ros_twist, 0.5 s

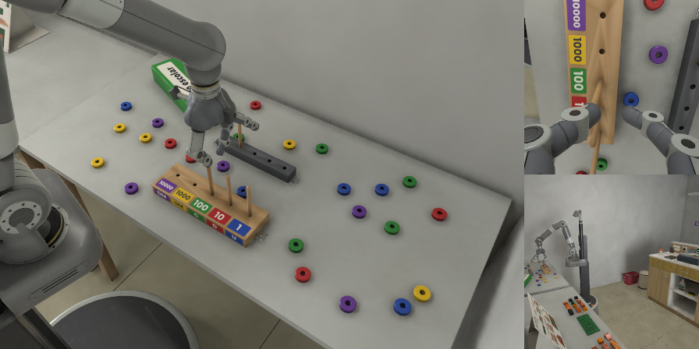R 471 -43 161, -2 -1 -100, 97 26 -2, 23, tips 0 -24 176, 30 124 157, 0 22 178, -30 124 157. Base. Camera 94 -692 880, 43 53 -73, 77 -64 -2

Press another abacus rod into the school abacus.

twist: {linear: {x: 0.070, y: 0.045, z: 0.070}, angular: {x: 0.01, y: -0.06, z: 0.00}}
gripper: {position: 0.025}
thumb: {thumb_x: 0.000, thumb_y: 0.005, thumb_z: -0.006}
index: {index_x: 0.000, index_y: 0.000, index_z: 0.000}
middle: {middle_x: 0.000, middle_y: 0.000, middle_z: 0.000}
ring: {ring_x: 0.000, ring_y: 0.000, ring_z: 0.000}
cmd_vel: {linear: {x: 0.000, y: 0.000}, angular: {z: 0.000}}
